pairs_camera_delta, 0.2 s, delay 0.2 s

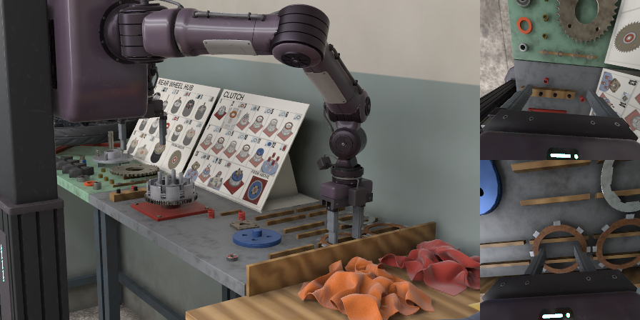R 228 164 1539, 0 98 21, 84 -11 53, 56. L -273 -48 2004, 1 98 21, 84 -12 54, 110. Base. Camera 508, 0 -98 -21

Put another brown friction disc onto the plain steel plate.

R: position x=-1 y=+4 z=+1 rotation rx=+0.0 ry=+0.1 rz=-0.3 grip=+15 | L: position x=+0 y=+0 z=+0 rotation rx=+0.0 ry=-0.2 rz=+0.0 | base forward=+0 left=+0 turn_left=+0.0
